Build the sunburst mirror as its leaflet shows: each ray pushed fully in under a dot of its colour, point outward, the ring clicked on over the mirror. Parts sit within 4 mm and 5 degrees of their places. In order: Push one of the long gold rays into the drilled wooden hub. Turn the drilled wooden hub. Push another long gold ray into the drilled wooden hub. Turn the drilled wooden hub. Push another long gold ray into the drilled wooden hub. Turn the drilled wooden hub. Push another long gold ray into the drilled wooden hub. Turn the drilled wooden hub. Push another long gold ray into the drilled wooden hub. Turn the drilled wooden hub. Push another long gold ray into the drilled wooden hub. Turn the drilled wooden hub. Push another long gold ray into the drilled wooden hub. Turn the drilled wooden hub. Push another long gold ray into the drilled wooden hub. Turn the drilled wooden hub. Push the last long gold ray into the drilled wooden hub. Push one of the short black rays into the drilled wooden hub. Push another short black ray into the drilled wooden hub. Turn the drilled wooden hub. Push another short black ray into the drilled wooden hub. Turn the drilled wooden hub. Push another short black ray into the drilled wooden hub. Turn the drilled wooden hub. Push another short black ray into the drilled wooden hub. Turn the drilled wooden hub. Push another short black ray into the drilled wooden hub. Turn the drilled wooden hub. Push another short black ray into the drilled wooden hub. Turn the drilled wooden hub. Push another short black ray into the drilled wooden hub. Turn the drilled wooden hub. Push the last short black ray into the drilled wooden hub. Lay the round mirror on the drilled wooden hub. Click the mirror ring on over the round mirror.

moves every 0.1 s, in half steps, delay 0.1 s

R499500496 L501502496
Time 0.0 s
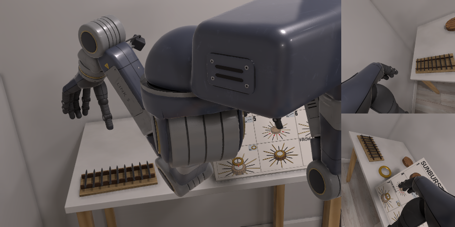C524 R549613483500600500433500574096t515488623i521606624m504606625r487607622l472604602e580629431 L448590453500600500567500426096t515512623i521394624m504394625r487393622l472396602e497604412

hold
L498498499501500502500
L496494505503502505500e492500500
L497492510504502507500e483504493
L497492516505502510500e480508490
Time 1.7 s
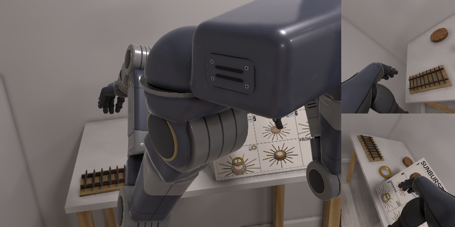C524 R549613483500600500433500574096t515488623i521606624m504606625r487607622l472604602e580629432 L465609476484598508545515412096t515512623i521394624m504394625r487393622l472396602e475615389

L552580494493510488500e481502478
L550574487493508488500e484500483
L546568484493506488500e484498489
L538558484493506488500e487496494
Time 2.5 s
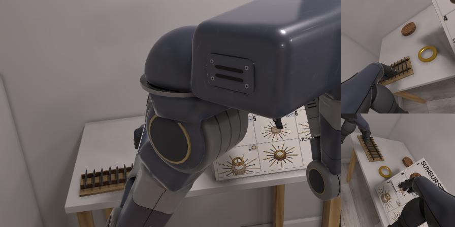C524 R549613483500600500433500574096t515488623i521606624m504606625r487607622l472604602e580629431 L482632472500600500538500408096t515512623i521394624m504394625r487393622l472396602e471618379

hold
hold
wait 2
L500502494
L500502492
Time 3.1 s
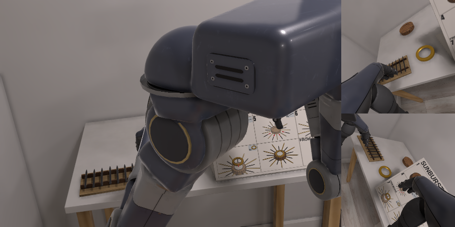C524 R549613483500600500433500574096t515488623i521606624m504606625r487607622l472604602e580629431 L482633472500600500538500408096t515512623i521394624m504394625r487393622l472396602e471619378

hold
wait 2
R499500498 L499502496
R494496500504496501500
R484488506507490504500
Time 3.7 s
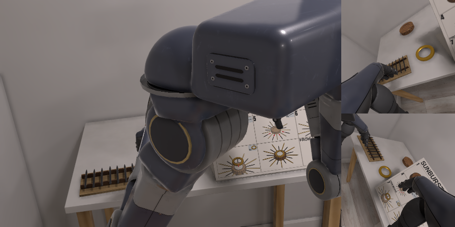C524 R549613483500600500433500574096t515488623i521606624m504606625r487607622l472604602e580629432 L482633472500600500538500408096t515512623i521394624m504394625r487393622l472396602e471619378

R474480511508484507500
R466474517512480508500e499494548
R461466520517474507500e505490554
R456458521521470508500e507488560
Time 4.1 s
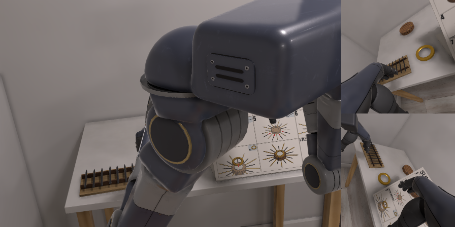C524 R543608487495600508424491564096t515488623i521606624m504606625r487607622l472604602e580628440 L482633472500600500538500408096t515512623i521394624m504394625r487393622l472396602e471619378

R453452519522466509500e509484567
R451448517525460507500e516478573
R452446515526458505500e524472576
R457448510524456503500e534464577
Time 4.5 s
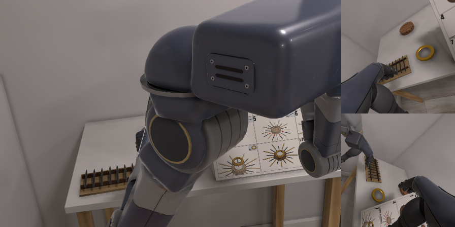C524 R532597493485596522410478538096t515488623i521606624m504606625r487607622l472604602e583623456 L482633472500600500538500408096t515512623i521394624m504394625r487393622l472396602e471619378

R463450504523454499500e543458575
R469456499522456496500e550450571
R476466495517456492500e560444565
R486476492512458489500e569438558
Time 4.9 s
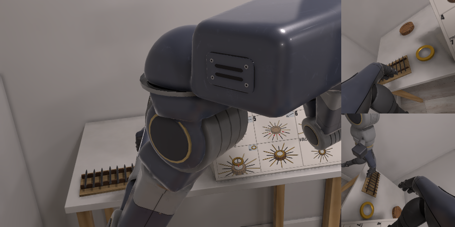C524 R524587495478592532402478497096t515488623i521606624m504606625r487607622l472604602e593611474 L482633472500600500538500408096t515512623i521394624m504394625r487393622l472396602e471619378

R496486491508462488500e574432547
R509494492503466484500e577428537
R516500494497472482500e578422527
R524504497490478483500e579422515
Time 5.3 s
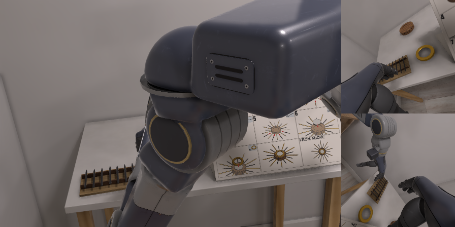C524 R525585494481593530404489473096t515488623i521606624m504606625r487607622l472604602e610594483 L482633472500600500538500408096t515512623i521394624m504394625r487393622l472396602e471619378

R532508499486486483500e574420505
R537508502484492485500e568420497
R538506505483496487500e564422489
R538506507482500489500e554428485
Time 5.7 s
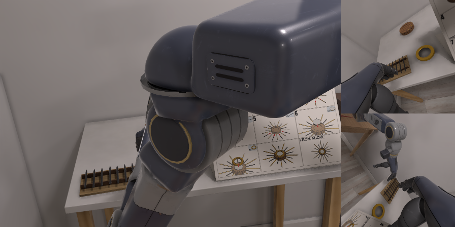C524 R532587495491598518406498465096t515488623i521606624m504606625r487607622l472604602e626575483 L482633472500600500538500408096t515512623i521394624m504394625r487393622l472396602e471619378

R538504507484506491500e540436483
R537502509485508494500e535444481
R533502508485508494500e525450485
R527500508489510495500e516456488
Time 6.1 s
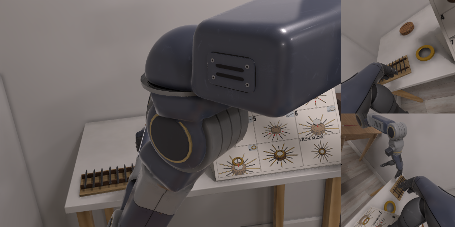C524 R541588497497600506405500469096t515488623i521606624m504606625r487607622l472604602e635560478 L482633472500600500538500408096t515512623i521394624m504394625r487393622l472396602e471619378

R521500506492508498500e509470492
R516500503494506498500e505480497
R510500501496504499500e499490504
R504498499498502499500e493502508
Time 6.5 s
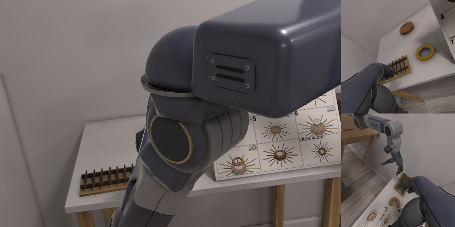C524 R546588499500600501403500474096t515488623i521606624m504606625r487607622l472604602e638553475 L482633472500600500538500408096t515512623i521394624m504394625r487393622l472396602e471619378

hold
hold
hold
hold
hold
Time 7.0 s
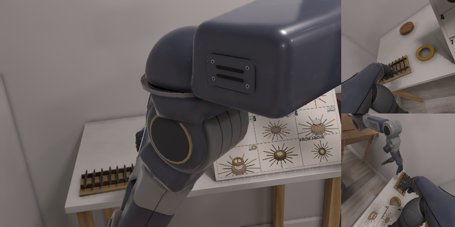C524 R546588499500600500403500474096t515488623i521606624m504606625r487607622l472604602e638554475 L482633472500600500538500408096t515512623i521394624m504394625r487393622l472396602e471619378

R498500491
hold
R498498493
hold
hold
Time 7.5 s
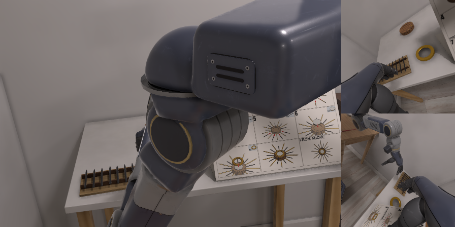C524 R546588498500600500403500474096t515488623i521606624m504606625r487607622l472604602e638554475 L482633472500600500538500408096t515512623i521394624m504394625r487393622l472396602e471619378

hold
B502499499
R501500496 B508495497
B517489495
B526483493
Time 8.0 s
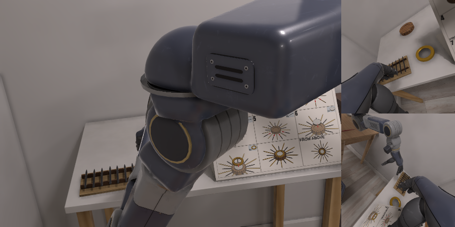C524 R546587501500600500403500475096t515488623i521606624m504606625r487607622l472604602e639554478 L482632476500600501537501407096t515512623i521394624m504394625r487393622l472396602e470619383

B533478491
B541473488
B546470486
B548469485
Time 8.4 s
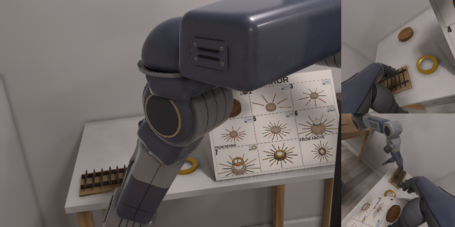C524 R547587518500600500402500478096t515488623i521606624m504606625r487607622l472604602e639554496 L482633494500600501535501406096t515512623i521394624m504394625r487393622l472396602e468619406

B551466484
B554464484
B555463484
B554464484
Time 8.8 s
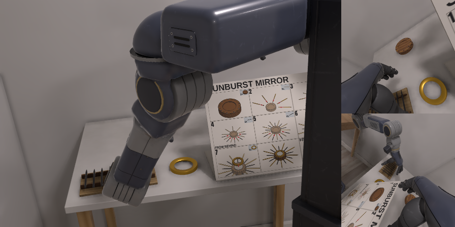C524 R550589548500600499401500483096t515488623i521606624m504606625r487607622l472604602e640555520 L484634527500600500530500405096t515512623i521394624m504394625r487393622l472396602e465618441

B552466484
B548469486
B543472487
B538475489
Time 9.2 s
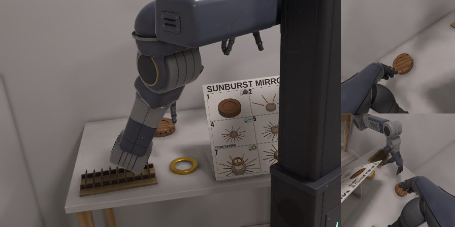C524 R554588573500600500401500487096t515488623i521606624m504606625r487607622l472604602e643555541 L487633555500600500526500403096t515512623i521394624m504394625r487393622l472396602e464618469

B532479490
B525484493
B516490495
B508495498
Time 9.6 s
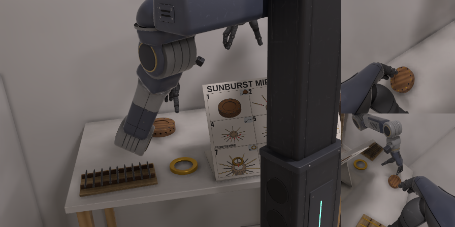C524 R557588589500600499401500490096t515488623i521606624m504606625r487607622l472604602e645555552 L490633573500600500523500403096t515512623i521394624m504394625r487393622l472396602e464618485

hold
hold
hold
hold
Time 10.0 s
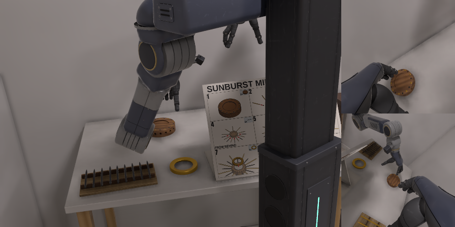C524 R557588589500600500400500490096t515488623i521606624m504606625r487607622l472604602e644555553 L490633573500600500523500403096t515512623i521394624m504394625r487393622l472396602e464618486

hold
hold
Ri501500500r500487501l500497502
Ri502500500m501500500r500460494l502476507
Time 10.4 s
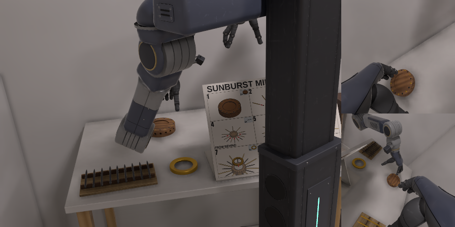C524 R557588590500600500400500490096t515488623i521606624m504606625r488604622l472604602e644555553 L490633574500600500523500403096t515512623i521394624m504394625r487393622l472396602e464618486

Rm502500500r502439468l506444494
Ri502500500m502500500r503448451l507438465
Rr502474452l505460454
Rr501494473l502489463
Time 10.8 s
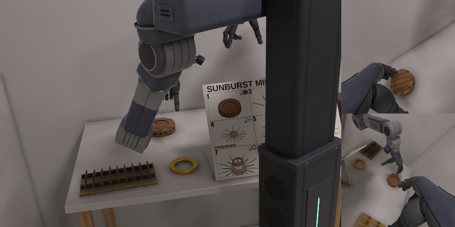C524 R557588590500600500400500490096t515488623i524605624m506606625r490540577l479538576e644555553 L490633574500600500523500403096t515512623i521394624m504394625r487393622l472396602e464618486

Rl500500487
Rl501500497
Rr500500499l501500498 Lt500502500i500497499m500499500
Lt500508496i500490495m500494497r500497499l500499499
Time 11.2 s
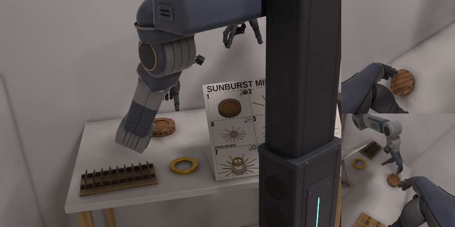C524 R557588590500600500400500490096t515488623i524605624m506606625r490540567l479538562e644555553 L490633574500600500523500403096t515513623i521394624m504394625r487393622l472396602e464618486

Lt500516491i500483489m500487492r500492495l499494496
Lt503520487i500480485m500480486r500482488l498487490
Rl500501499 Lt500517487i500485487m500485488r500480485l498483486
Lt501510491r500486489l498485485
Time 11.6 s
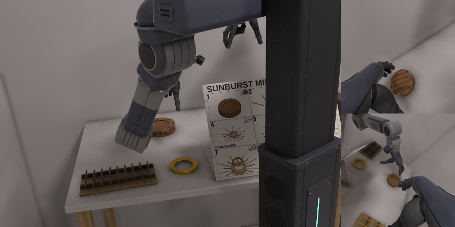C524 R557588590500600500400500490096t515488623i524605624m506606625r490540566l479539560e644555553 L490633574500600500523500403096t516534609i521373609m504374612r487374609l470382592e464618486

Lt498504495i500496496m500494495r500493494l499491490
Lt497501498r500497497l499495494
Rt500502501i500497501m500498500 Lt499499501i500501501m500501501r500501501l501501501
R498520502t500510501i500487501m500490500 L489510511t500496504i500505504m500505504r500505504l502505506
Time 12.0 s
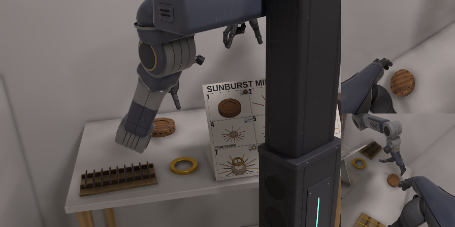C524 R557588590500600500400500490096t515489623i524604625m506605625r490540566l479539560e644555553 L490633574500600500523500403096t514535607i521371608m504372610r487371606l470378588e464618486

R497550508t500511501i500485501m500488500 L476524531t501496504r500504504
R496578516t500514501i500488500m500488500e498540502 L464536550t501495505i500504504m500504504r500504504
R498594520t500512500i500490500m500488500e494544503 L454542561i500504504m500504504r500504504
R498600520t500513500i500489500m500488500e489550505 L454542561t500497502i500504503m500504503r500504503
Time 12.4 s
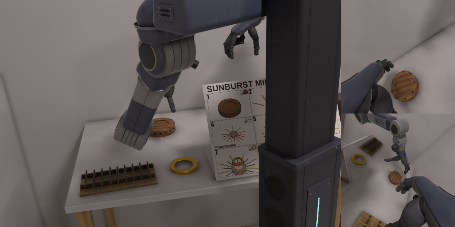C524 R557607594500600499400500490068t515505625i524587626m506589625r490540566l479539560e643563554 L481642586500600499523499403096t515530613i521377613m504377615r487377611l472383592e463615489

R496602520t500512500i500489500m500488500e487552504 L457540553t500497502i500504503m500503502r500503502
R496600520t500512500i500489500m500488500e485552504 L467532542t500497502
R496600520t500511500i500488500m500488500e481552506 L474522533t500499500
R496600520t500509500i500487500m500488500e479550505 L486512518t500502498
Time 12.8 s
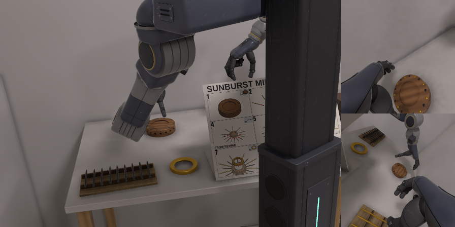C524 R556629599500600499401500490039t515519625i524572626m506574625r490540566l479539560e640574555 L475648595500600500523500403096t515527614i521380615m504380616r487379612l472383592e462612494

R498602520t500509500i500487500m500488500e477550505 Lt500499500i500502501m500501500
R498596516t500510500i500494500m500488500e475548505 Li500501500m500499500
R497588512t500510500i500493500m500495500e475544503 Li500499500m500499500
R499572508t500504500m500495500e480534501 Lt500499501i500499499
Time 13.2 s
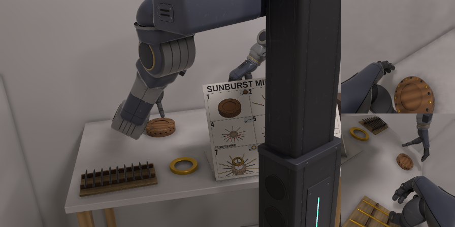C524 R556648603500600499401500490019t515529625i524563626m506563626r490540566l479539560e635585556 L475648596500600500523500403096t515526614i521381615m504379616r487379612l472383592e462611495

R500552502t500504500m500497500 L498500498i500499500
R500528498t500502499i500498499m500498499 Lm500501500
R498510498t500508498i499497499m500496499r500500498l500500499
Rt500503500i500501500m500499500r500500499l500499500 L500498496
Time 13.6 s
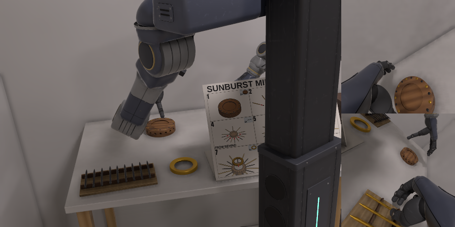C524 R555656603500600500401500490009t515535624i523558625m506559625r490540566l479539559e633589555 L474649596500600500523500403096t515526615i521380615m504380616r487379612l472383592e462611495

Ri500501500
R500496498r500500501l500500501
Rt500499500
hold
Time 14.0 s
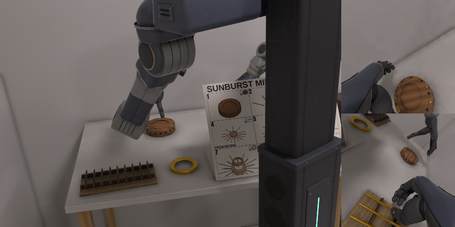C524 R555656603500600500401500490010t515535624i524559625m506559625r490540566l478539560e633588555 L475649596500600500523500403096t515526615i521380615m504380616r487379612l472383592e462611494

R502496500 L500498498
hold
R500496500
L500498498
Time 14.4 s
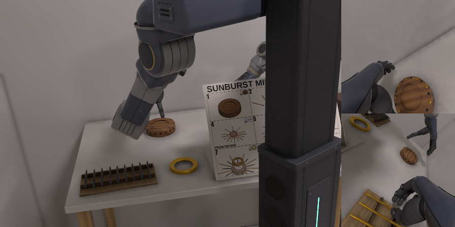C524 R556656604500600500400500490010t515534624i524559625m506559625r490540566l478539560e633588555 L475648596500600500523500403096t515526615i521380615m504380616r487379612l472383592e462611495

hold
hold
Re503482510
Re506466519
Re504468519
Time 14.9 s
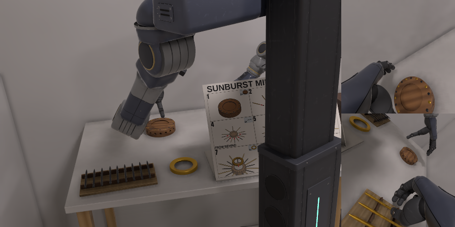C524 R556656604500600500400500490010t515534624i524559625m506559625r490540566l478539560e634585557 L475649596500600500523500403096t515526615i521380615m504380616r487379612l472383592e462611495

hold
hold
R499516496
R497534494
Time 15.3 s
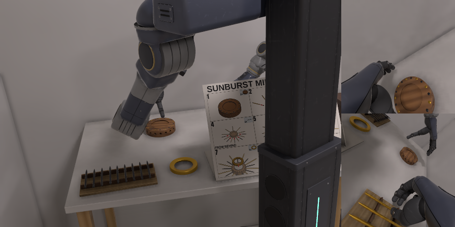C524 R556658604500600500400500490010t515534624i524559625m506559625r490540566l478539560e634583558 L475648596500600500523500403096t515526615i521380615m504380616r487379612l472383592e462611495

R497534496
R498524498
R498516498
R500510498e495500505
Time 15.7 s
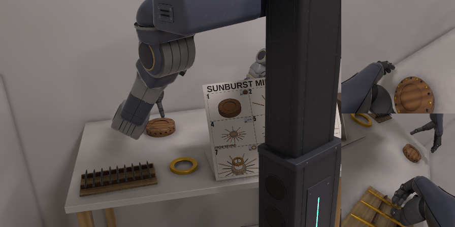C524 R555664604500600500400500490010t515534624i524559625m506559625r490540566l478539560e632587558 L475648596500600500523500403096t515526615i521380615m504380616r487379612l472383592e462611495

R500504498
hold
hold
R499498496t500504500i500496500m500495500
hold
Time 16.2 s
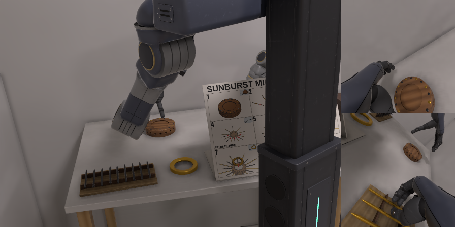C524 R555664603500600500401500490007t515536624i524558625m506557626r490540566l478539560e632587558 L475648596500600500523500403096t515526615i521380615m504380616r487379612l472383592e462611495

Rt500504500i500495500m500495500
Rt500499500i500495500
Rt500499500i500495500m500500499
Rt500505499i499499500m500498499l501500499
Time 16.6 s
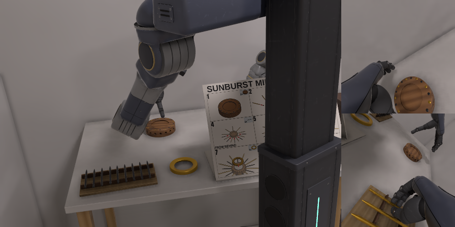C524 R555664603500600500400500490004t515535625i524554626m506554626r490540566l478539560e632587558 L475648596500600500523500403096t515526615i521380615m504380616r487379612l472383592e462611495

Rt501512497i499499499m500496498r500501498l501500498
Rt501516495i499497498m500494498r500500497l501500497
Ri499495497m500493497
Ri499493497m499492496r500500497l501500497
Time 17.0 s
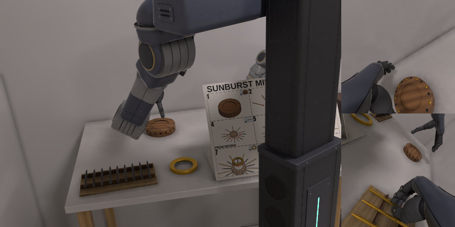C524 R555664604500600500401500490001t515538624i524555625m507555626r490540564l479539557e632587558 L475648596500600500523500403096t515526615i521380615m504380616r487379612l472383592e462611495

Rr500500497
Rl501500498
Rr500500497l500500498
hold
Rr500501497l500500498
R498500498
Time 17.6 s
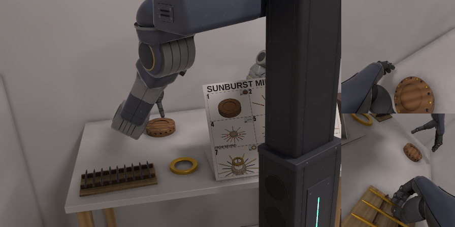C524 R555664603500600500401500490001t515538624i524554625m506554625r490540559l479539554e632587558 L475648596500600500523500403096t515526615i521380615m504380616r487379612l472383592e462611495

Rr500501498l500501498
hold
hold
R500492498m500493497r500501499l500501499 L498520498500512500500
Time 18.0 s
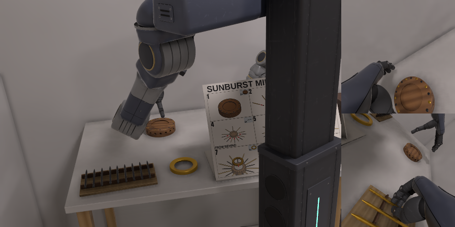C524 R555664604500600500401500490001t515538624i524554625m506554625r490541557l479540552e632587558 L475648596500600500523500403096t515526615i521380615m504380616r487379612l472383592e462611495

R498482498 L496542498500522500500
R492470497 L496552498500524500500
R484464498i498494498r499501499l500501499 L498548498500524500500
R470468498500508498500 L498542498502518500500
